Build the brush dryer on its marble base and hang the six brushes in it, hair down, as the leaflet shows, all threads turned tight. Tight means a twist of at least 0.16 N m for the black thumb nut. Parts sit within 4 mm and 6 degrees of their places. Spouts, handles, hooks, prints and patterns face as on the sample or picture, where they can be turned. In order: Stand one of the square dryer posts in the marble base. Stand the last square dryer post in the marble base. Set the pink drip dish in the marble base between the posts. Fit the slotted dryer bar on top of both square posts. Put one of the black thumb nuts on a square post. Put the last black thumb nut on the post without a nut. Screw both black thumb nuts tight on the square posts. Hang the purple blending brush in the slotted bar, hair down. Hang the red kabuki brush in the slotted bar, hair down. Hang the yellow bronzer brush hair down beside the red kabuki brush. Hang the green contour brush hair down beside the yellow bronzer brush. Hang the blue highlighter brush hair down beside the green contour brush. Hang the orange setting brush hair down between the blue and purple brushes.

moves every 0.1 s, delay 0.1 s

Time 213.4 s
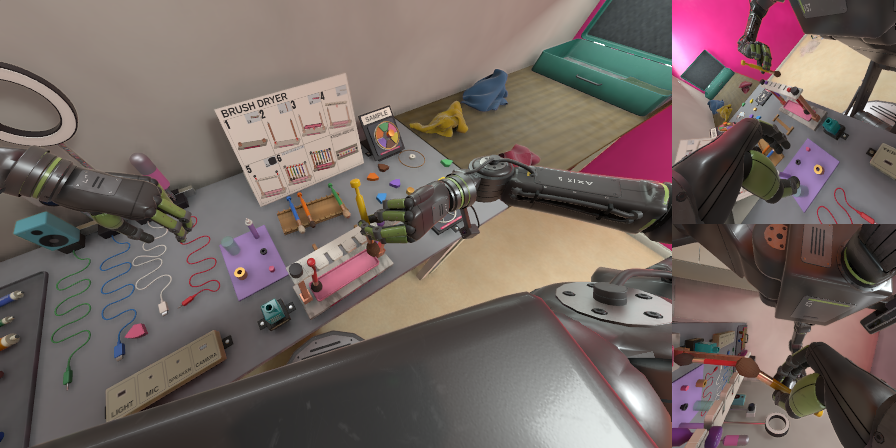C557 R513590298409534522468472410008t515533624i524557625m506557626r490543555l478542550e623554274 L421586296501600500401500484042t515482624i524425625m506424626r490460566l478461559e365542229 E484556

R489547474516502510500
R481549479516504510500e491535512
R478549483516505509500e487542513
R477544489515505507500
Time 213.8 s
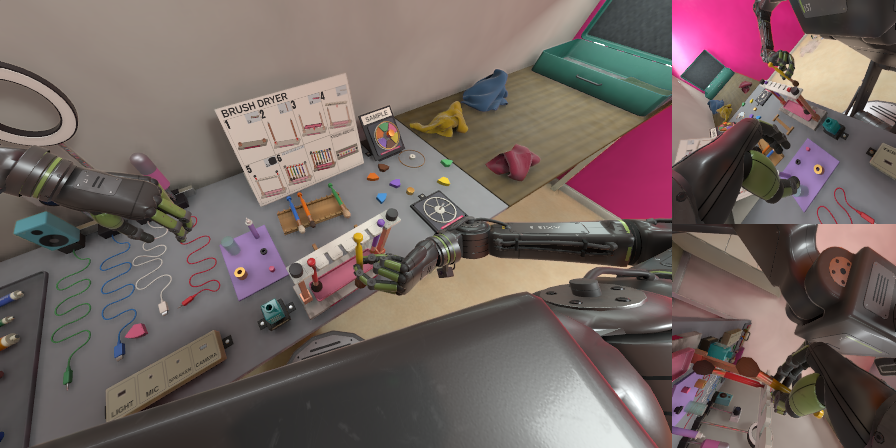C557 R508610288406513532467488406008t515533624i524557625m506557625r490543555l478542550e620567278 L421586296501600500401500484042t515482624i524425625m506424626r490460566l478461559e365542229 E484556

R479537494512504506500
R484523500508502504500
R489510504504501501500
R495503504
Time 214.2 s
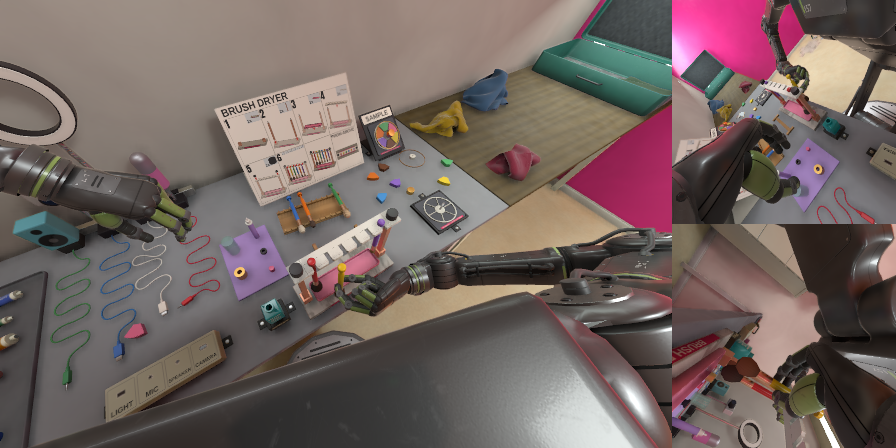C557 R500623287407500537463499407008t515533624i524557626m506557625r490543555l478542550e614581280 L421586296501600500401500484042t515482624i524425625m506424626r490460566l478461559e365542229 E484556

R499500502
hold
hold
hold
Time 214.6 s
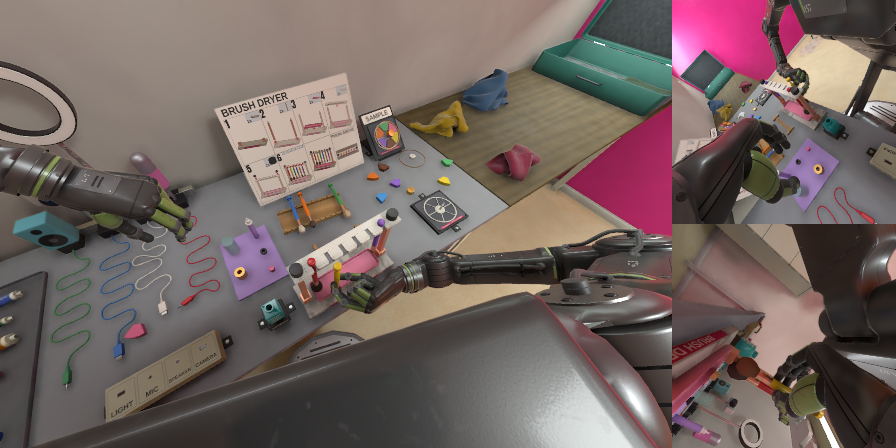C557 R499623288407500537463500407008t515533624i524557626m506557625r490543555l478542550e614581280 L421586296501600500401500484042t515482624i524425625m506424626r490460566l478461559e365542229 E484556

R499498502
R497498505501500499500
R495498508501501498500
R494498509
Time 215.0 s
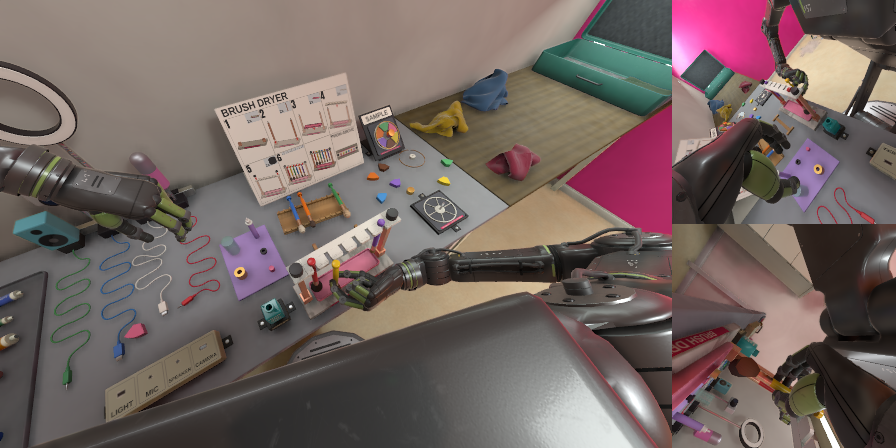C557 R497623290407501538462501407008t515533624i524557626m506557625r490543555l478542550e613581281 L421586296501600500401500484042t515482624i524425625m506424626r490460566l478461559e365542229 E484556

R494498509
R495499508
R495500507
R496501506
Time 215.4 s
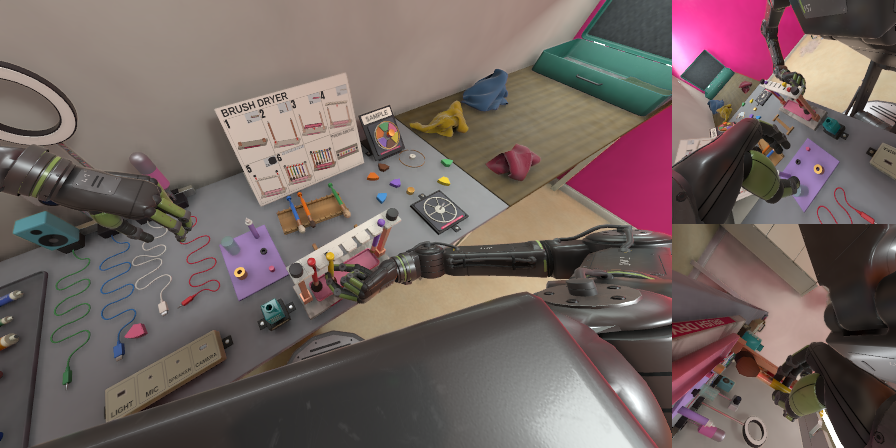C557 R495623294408502538462501408008t515533624i524557626m506557625r490543555l478542550e612583283 L421586296501600500401500484042t515482624i524425625m506424626r490460566l478461559e365542229 E484556

R497502504t501513496m500495498
R499502502
R500501500
hold
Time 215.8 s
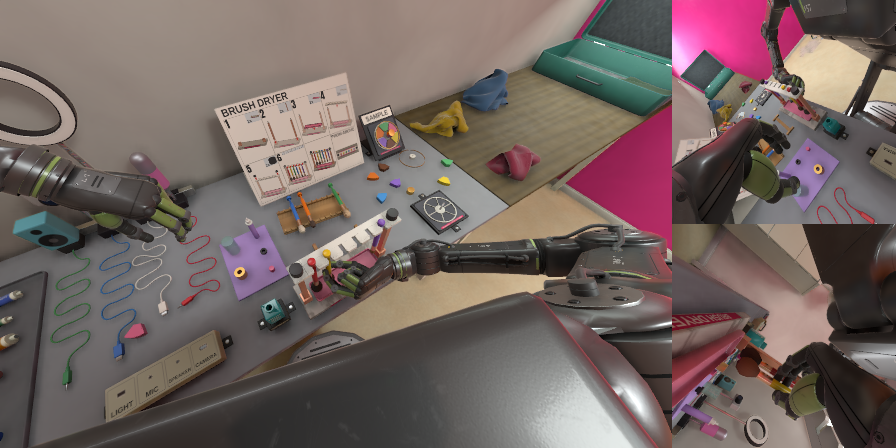C557 R494624296408502538462501408008t515534624i524557625m506557626r490543555l478542550e611584284 L421586296501600500401500484042t515482624i524425625m506424626r490460566l478461559e365542229 E484556

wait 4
R500499498
hold
hold
hold
Rt501507498i499497499m500497499
Rt500499500i500499500m500499500
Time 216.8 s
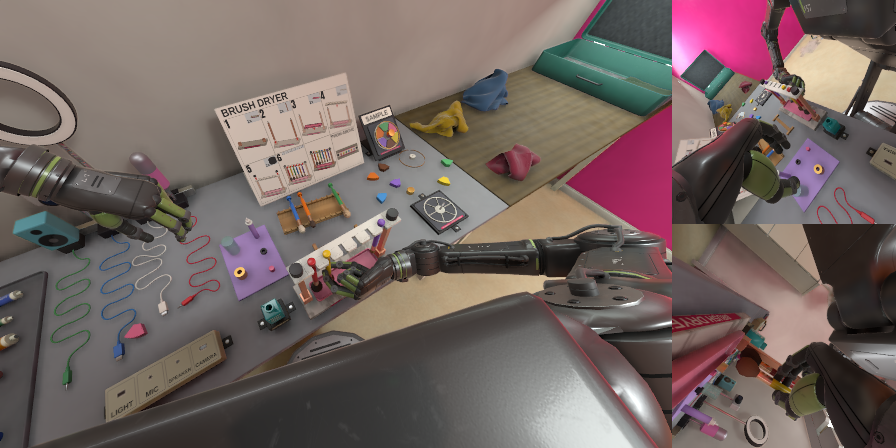C557 R494624295408502538462501408008t515534624i524557626m506557626r490543555l478542550e610584284 L421586296501600500401500484042t515482624i524425625m506424626r490460566l478461559e365542229 E484556

Rt500498500i500502500m500502500
Rt500496500i500504500m500504500
Rt500495500i500508500m500508500r500499502l500499501
Rt500497500i500506500m500506500r500498506l501498505
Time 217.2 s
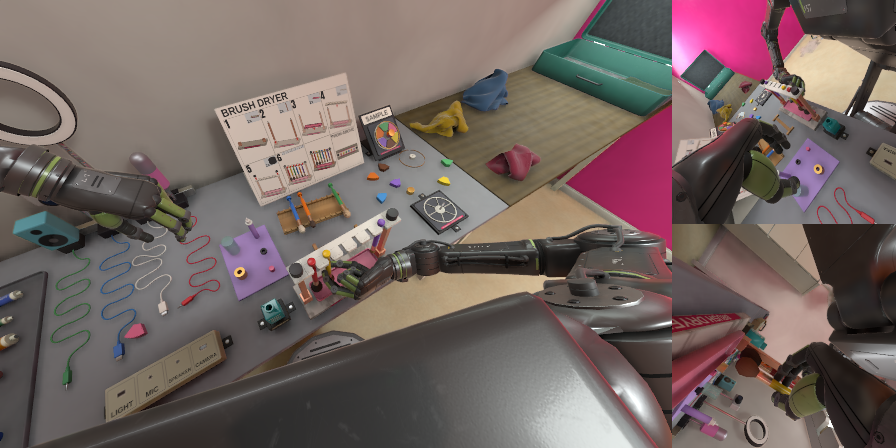C557 R494624295408502538462501408013t515531624i524559626m506559626r490543555l478542550e610584284 L421586296501600500401500484042t515482624i524425625m506424626r490460566l478461559e365542229 E484556

Rt500500499r500499504l500499504
Rt500502500r500497504l501498504
Rt500501500m500500499r500499505l501499504
Rl501499504
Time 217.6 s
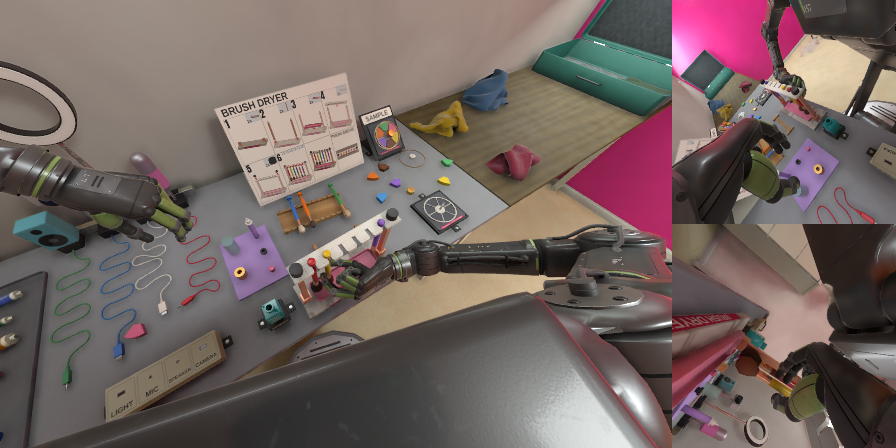C557 R494624295408502538462501408021t515529624i524565626m506565626r490541560l478540555e610584284 L421586296501600500401500484042t515482624i524425625m506424626r490460566l478461559e365542229 E484556

Rr500501503
Rr500500502l500500502
hold
hold
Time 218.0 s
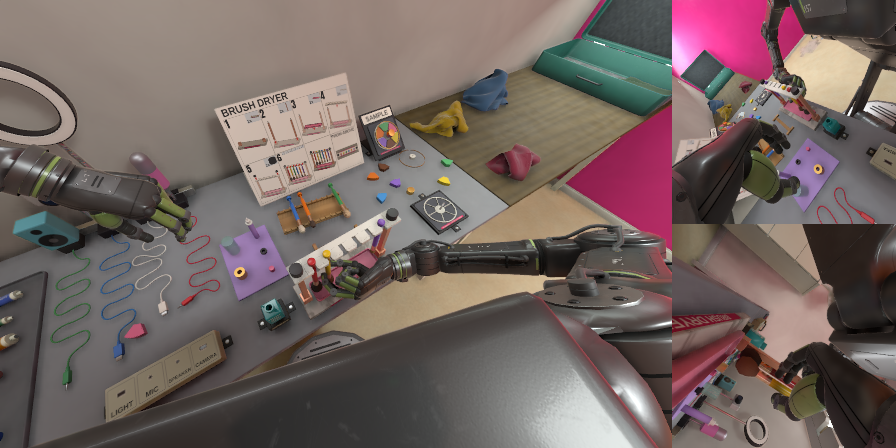C557 R494624295408502538462501408021t515529624i524565626m506565625r490540566l479539559e610584284 L421586296501600500401500484042t515482624i524425625m506424626r490460566l478461559e365542229 E484556

R507499497
R516499494
R525495492499500499500
R532490492497499498500
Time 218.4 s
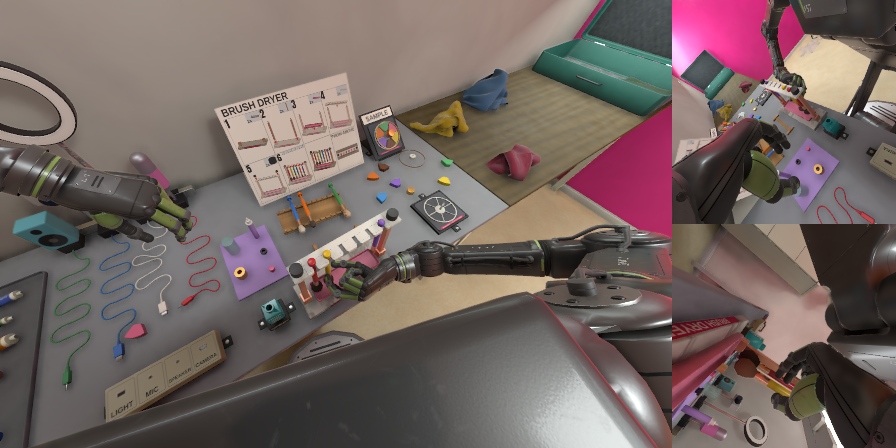C557 R497624294408502538462501408021t515529624i524565626m506565625r490540566l479539560e613582282 L421586296501600500401501484042t515482624i524425625m506424626r490460566l478461559e365542228 E484556

R535481496494498497500
R535472501490498495500
R534464506488497492500
R533459510486497491500
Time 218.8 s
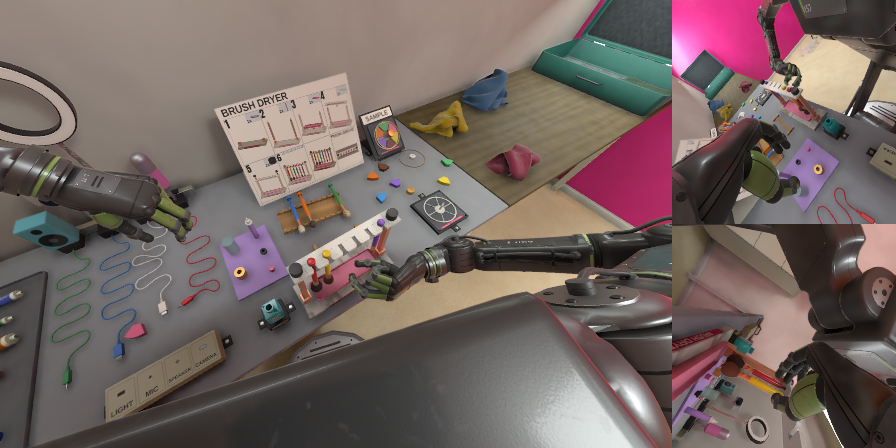C557 R513615293407512535464493407021t515529624i524565626m506565625r490540566l479539560e622561275 L421586296501600500401500484042t515482624i524425625m506424626r490460566l478461559e365542229 E484556

R530458515485497490500
R525460520485498490500
R516464529485501489500i499499500
R507468538486503489500
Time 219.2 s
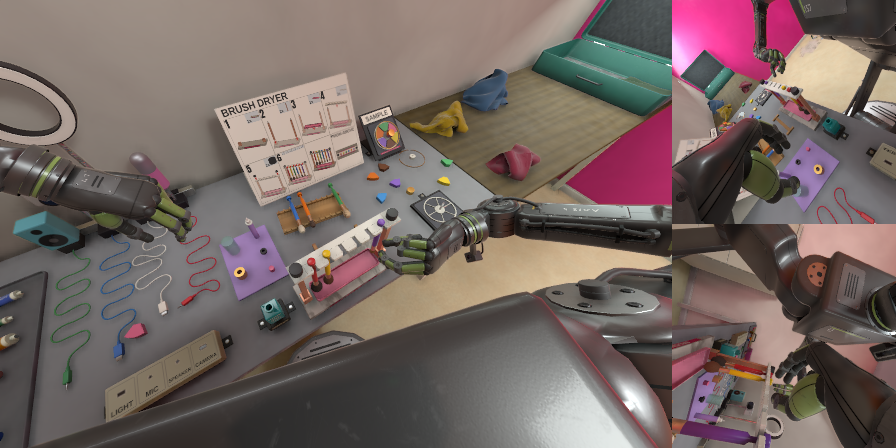C557 R525598300410534527465478409021t515529624i524565626m506565625r490540566l479539560e625548270 L421586296501600500401500484042t515482624i524425625m506424626r490460566l478461559e365542229 E484556

R499474544487504488500
R492480547487505488500
R486490545488505487500
R481500541488506487500
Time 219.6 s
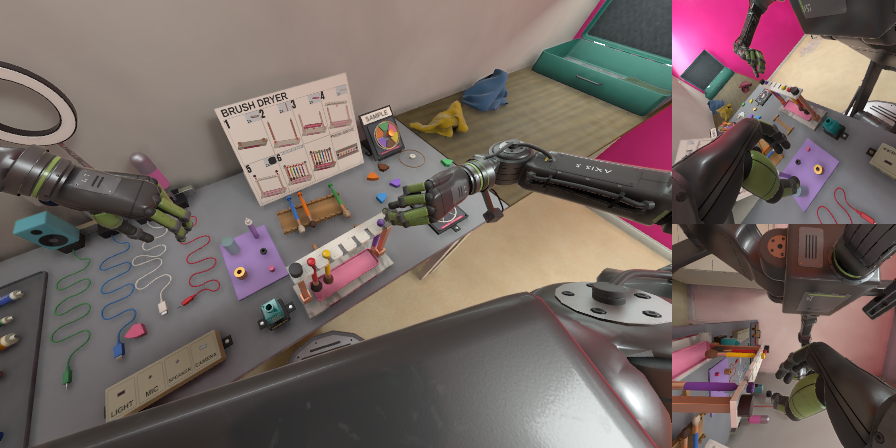C557 R525590317418552523457469415020t515529624i523564626m506565625r490540566l479539560e622554276 L421586296500600500401500484042t515482624i524425625m506424626r490460566l478461559e365542229 E484556

R476512535489506486500e475524539
R472522530490505485500e471519540
R470529528490505485500
R471532527491506485500
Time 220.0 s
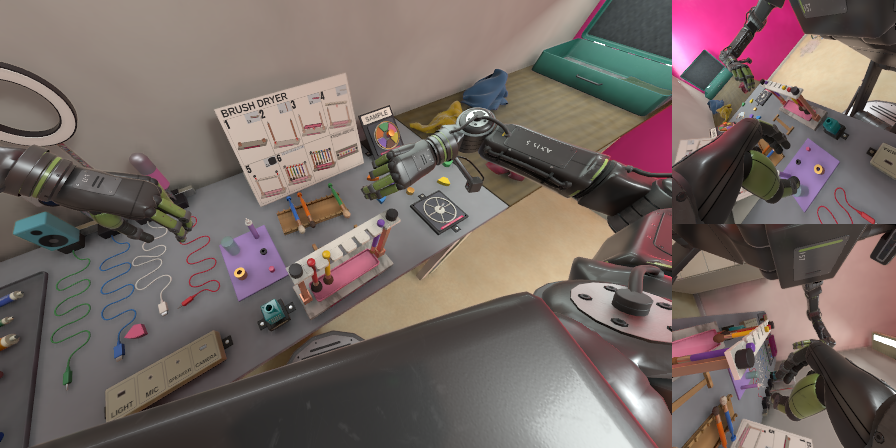C557 R514597334435574517442466425020t515529624i523564626m506565625r490540566l479539560e608567297 L421586296500600500401500484042t515482624i524425625m506424626r490460566l478461559e365542228 E484556

R475531526492506485500
R479530526492507484500
R485529527493508484500
R490528527494509485500
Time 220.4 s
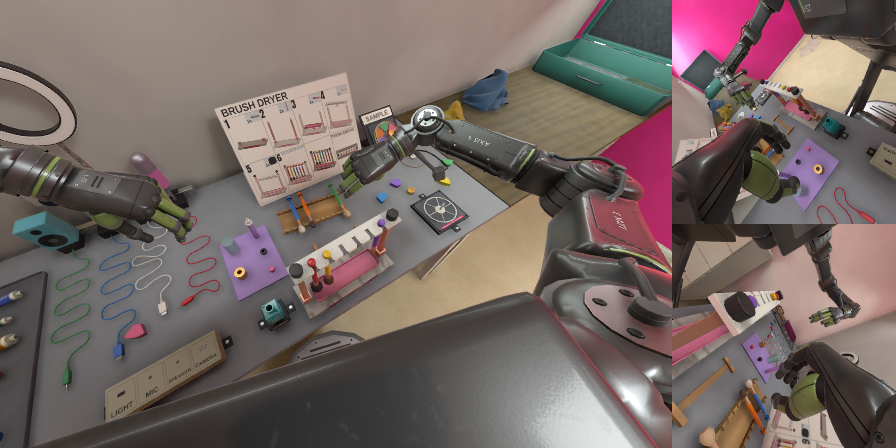C557 R505611346455588512429472436020t515529624i523564626m506565625r490540566l479539560e593571309 L421586296500600500401500484042t515482624i524425625m506424626r490460566l478461559e365542228 E484556

R493528527495509485500
R494528527495509485500
R494528527495509485500
R493529527495509485500
